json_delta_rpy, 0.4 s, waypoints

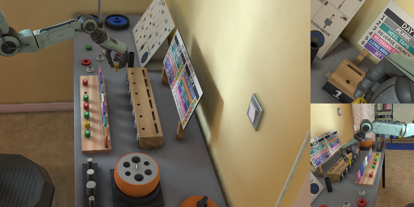R 604 223 146, 3 0 -100, 99 16 3, 16, tips 20 38 148, 30 73 150, 8 72 150, -14 52 68. Base. Camera 695 -1397 1254, 5 77 -63, 100 0 8

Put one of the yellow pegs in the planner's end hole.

{"arm": {"position": {"x": 70.6, "y": 37.5, "z": -7.6}, "rotation": {"roll": 0.2, "pitch": -0.4, "yaw": 0.0}, "grip": 0.01, "thumb": {"thumb_x": 1.9, "thumb_y": 18.7, "thumb_z": -6.0}, "index": {"index_x": -1.5, "index_y": -9.6, "index_z": -3.3}, "middle": {"middle_x": -0.3, "middle_y": -8.0, "middle_z": -3.4}, "ring": {"ring_x": 0.0, "ring_y": -0.6, "ring_z": 0.0}}, "base": {"forward": -0.1, "left": 0.0, "turn_left": 0.0}}
